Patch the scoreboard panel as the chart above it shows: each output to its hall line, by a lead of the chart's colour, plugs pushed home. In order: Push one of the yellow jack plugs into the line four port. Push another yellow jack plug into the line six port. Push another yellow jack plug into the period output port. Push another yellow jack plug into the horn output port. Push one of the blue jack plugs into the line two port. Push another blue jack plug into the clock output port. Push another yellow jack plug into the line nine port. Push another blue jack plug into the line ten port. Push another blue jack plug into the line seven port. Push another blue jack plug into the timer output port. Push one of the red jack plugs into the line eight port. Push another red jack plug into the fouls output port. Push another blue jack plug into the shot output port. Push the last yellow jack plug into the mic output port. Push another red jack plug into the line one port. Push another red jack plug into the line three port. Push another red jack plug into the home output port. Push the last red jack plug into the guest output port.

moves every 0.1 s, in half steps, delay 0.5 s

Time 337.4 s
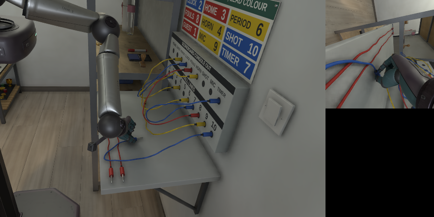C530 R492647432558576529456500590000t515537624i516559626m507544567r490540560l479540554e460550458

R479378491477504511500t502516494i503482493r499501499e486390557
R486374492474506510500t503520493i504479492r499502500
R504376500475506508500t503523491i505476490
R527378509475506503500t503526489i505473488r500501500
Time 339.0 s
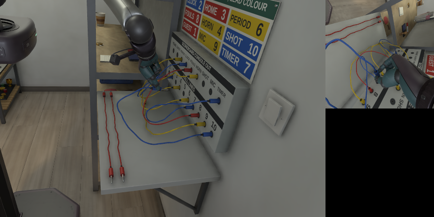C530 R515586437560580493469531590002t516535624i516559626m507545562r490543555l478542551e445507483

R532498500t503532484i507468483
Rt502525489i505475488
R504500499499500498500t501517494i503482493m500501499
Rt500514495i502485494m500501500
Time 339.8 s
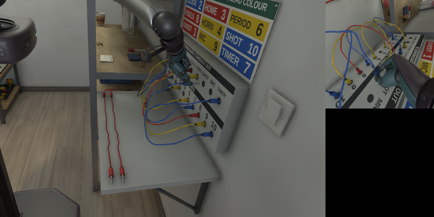C530 R538582440569572490476535591001t517536624i516559626m507545562r490543555l478542551e450510479

R499498496
hold
hold
hold
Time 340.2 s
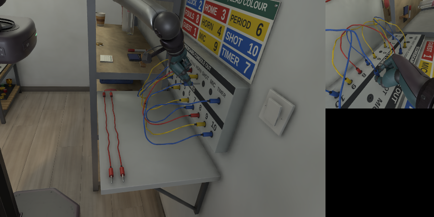C530 R538582440569572490476536590002t516536624i516559626m507546562r490543555l478542551e450510479

R504498499500498500500
R511498500501496502500
R518498502501494502500
R522498502
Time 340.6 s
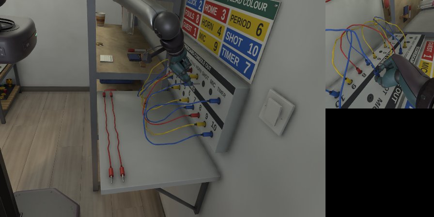C530 R538582440569572490476536590002t516536624i516559626m507546562r490543555l478542551e450510479

R526498505
R526498507500498500500
R526498505
R523498504
R519498503t499516494i502482493m500499501
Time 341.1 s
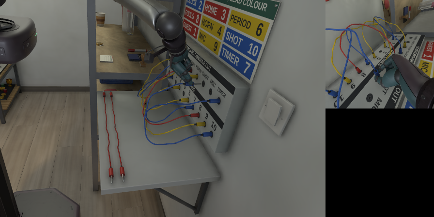C530 R540582440569572491474535590002t516536624i516559626m507546562r490543555l478542551e451510477

R517498504t499520493i503479492
R511500500t500523491i505476490
Rt500526489i505473488
Rt501529487i506471486
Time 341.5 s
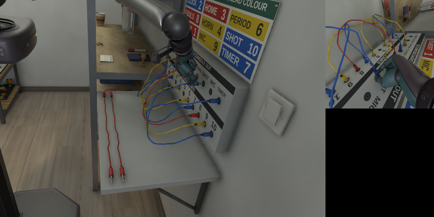C530 R544582441568573492473535590002t517536624i516559626m507546562r490543555l478542551e453511475

Rt501532484i507468483
hold
hold
Rt500531485
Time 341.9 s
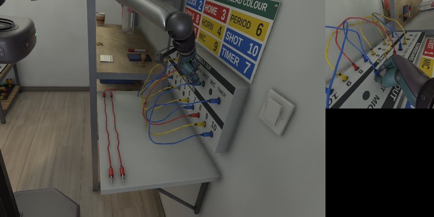C530 R546582442568573492473535590001t517536624i516559626m507545563r490543555l478542551e454511474

R504500500t500516494i503483494
R501500497t500499500i500499500
R497500497t500498500i500502500
R490500495t499496500i499504500
R475500491t499495500i499505499m500500502r500499502l500499501
R456498487t498495500m500500504r500496503l501497503
R454498488i500502500m500499504r500499505l500499504
R469498491t499499500m499499507r500499504l500499503
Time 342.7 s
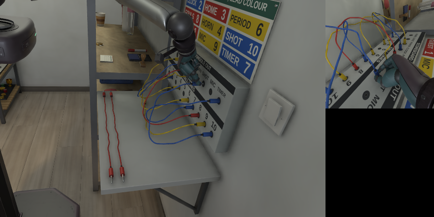C530 R546581442568573492473535590003t518535624i516560626m507545563r490543555l478542551e454511474

Rr500500506l501500506
Ri500499500m499501504
Rm500500502r500500504
Rm500500502l500500501
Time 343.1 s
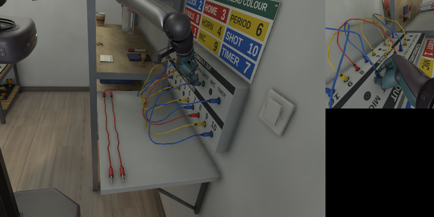C530 R542582441569572492473535590011t516529624i515565625m507545566r490540558l478540553e452510476

Rt499504500i500495500m500500502
Ri500495500
Ri501494500m500500501
Rt500504500i501494500
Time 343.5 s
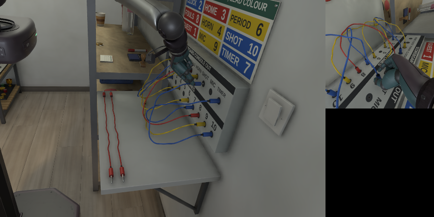C530 R540582440569572492473535590011t516529624i515565626m506544572r490540564l479539559e451509477

Ri500494500
Rt500503500i500494500
Rt500504500i500497499
Rt500504500i500500499
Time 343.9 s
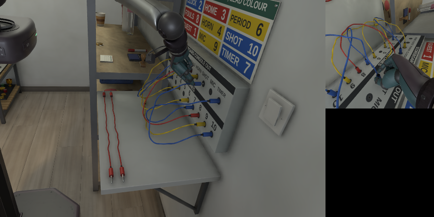C530 R540582440569572492473535590005t515532624i516560626m506544574r490540566l479539559e451509477

Rt500504500
R504498500t500504498i501492498
R511498502t501510496i503484495m500500497r500500497l500500498
R521498505t502515494i504479493l501500497
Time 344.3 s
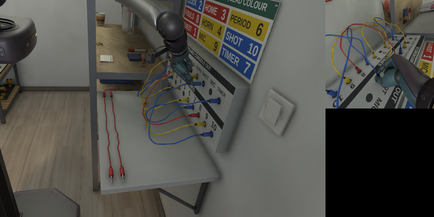C530 R540582440568572492473535590000t515536624i516555626m506544574r490540566l479539559e451509477

R527498504m500500497r500500497
R534498506m500500497r500500497l501501498
R542500507m500500497l501501498e512514487
R541500506t498513496i502486495m500500497r500500497l500500498e511518489
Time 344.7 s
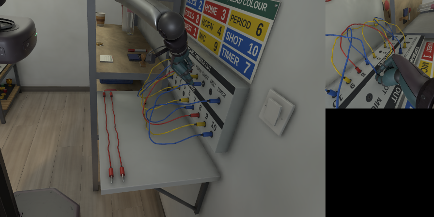C530 R540582441568573492473535590000t516538624i517554626m506544572r490540564l478539558e451509477

Rt498507498i502492497m500500497l500500498e508514493
hold
Rm500501500r500501500l500501500
hold
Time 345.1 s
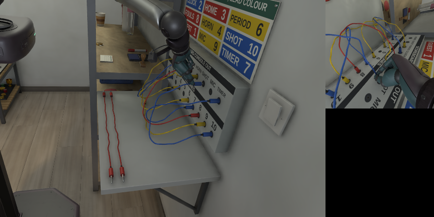C530 R543581442568573492473535590000t518537624i517552626m506544569r490540561l479540555e453510475

Rt497509497i500490496m500500501r500501501l500500501
Rt497510497i500488496
R516502498t497508498i501490497
R507502497t497501499i500500499m500499503r500500502l500500502
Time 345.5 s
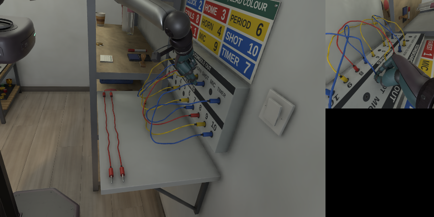C530 R543581442568573492473535590000t519537624i518553626m506544567r490541560l478541554e453511475

R493500494t497493500i499510500m500500506r500499505l501499504
R475494491t497490500i498514499m500500506
R450486487502502499500t497490500i498514499r500499503l501499503
R425474484504502500500t499495500i499508500r500500502
R405470481510506503500i499502500l500500501
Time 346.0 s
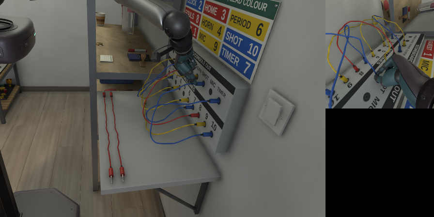C530 R543581442568573492473535590000t518537624i517553626m506544568r490541561l478540555e453511475

R390470476517508506500
R381478476523512508500i500499500e478458509
R377486477528514511500e484460502
R382498490533516513500e489466498
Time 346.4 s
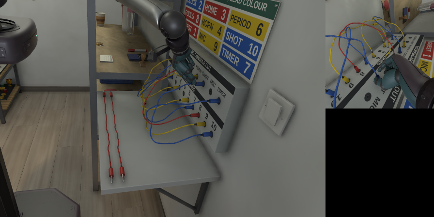C530 R537580440568573492474534590013t515527624i515567625m506544574r490540565l479539559e450508478

R391510508536518514500e490470497
R405522526536522516500
R421532544537524518500
R429540556538526520500
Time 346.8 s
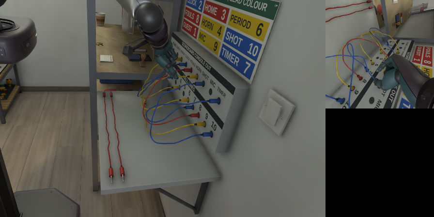C530 R518576437565576497478523595013t515527624i515567625m506544574r490540566l479539560e445500481

R436544562538526520500
R440544562538528520500
R442544561536528520500e495500504
R446546560535530523500
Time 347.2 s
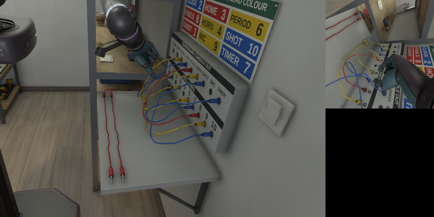C530 R500580442558581507491499600013t515527624i515567625m506544574r490540566l479539560e443495481

R448546559533530524500
R450546558531530524500
R451544556529530525500
R452544553527530526500
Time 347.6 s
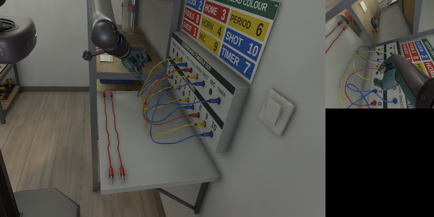C530 R491587452551585515506479598013t515527624i515567625m506544574r490540566l479539560e442493481

R456544552525532527500e500508504
R459544550526532528500e500510506
R461542549524532529500
R461542549524532529500
